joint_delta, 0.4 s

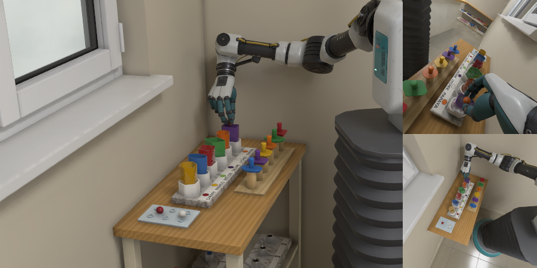R joints 22 60 66 92 -99 -76, 372 -540 131, -12 6 -99, 45 89 0, 17, tips 15 31 124, 24 63 125, 6 64 124, -10 41 59, -22 41 53. Torso joints 393. Base. Camera 576 1447 809, -5 -94 -34, -100 7 -5

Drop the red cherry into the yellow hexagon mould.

R460490644503579652511t500494500i500507500m500504501r500500503l501499504 B500500500
